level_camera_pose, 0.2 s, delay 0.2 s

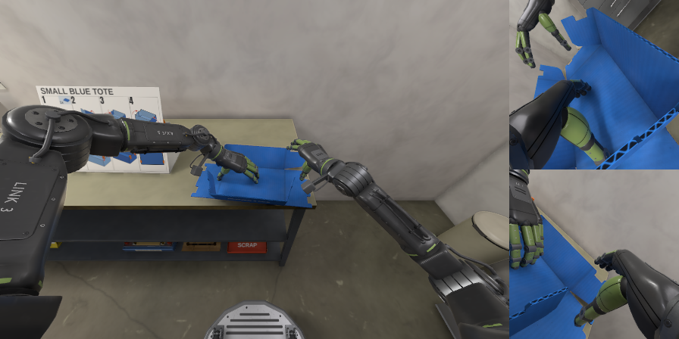R 146 434 456, -20 84 51, -33 -55 77, 96, tips 16 -12 123, 21 106 124, 4 106 125, -12 107 121, -28 103 103. L -63 511 442, 3 99 14, -100 2 9, 96, tips 16 23 117, 21 -116 118, 4 -115 120, -13 -117 116, -28 -114 95. Base. Head 0 46. Camera 520, 0 72 70, 100 0 0
R537608364480584551467445577096t500500500i500500500m500500500r500500500l500500500 L484628360503599514400502509096t500500500i500500500m500500500r500500500l500500500 B500500500 E500500

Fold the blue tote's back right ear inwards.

R544606379469585542449448568096m500499500r500499500l500502499 L484630360503599513400502509096t500496502m501503501
